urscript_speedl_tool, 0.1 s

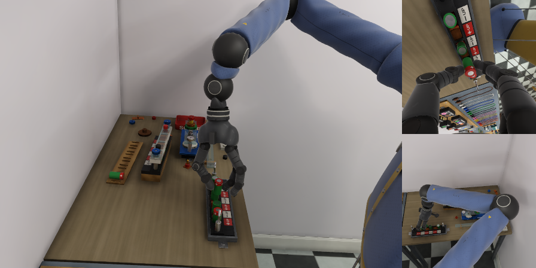R 85 515 733, 8 96 -28, 92 -17 -35, 31, tips 0 -20 175, 15 17 178, -15 50 178. Base. Camera 611, 3 45 89, 100 -8 0

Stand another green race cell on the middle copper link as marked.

speedl(in_tool([0.005, -0.013, 0.006, -0.10, -0.24, -0.02]), a=5)
rq_move(228)
set_thumb([0.000, 0.000, 0.000])
set_index([0.000, 0.000, 0.000])
set_middle([0.000, 0.000, 0.000])
set_base([0.000, 0.000, 0.00])
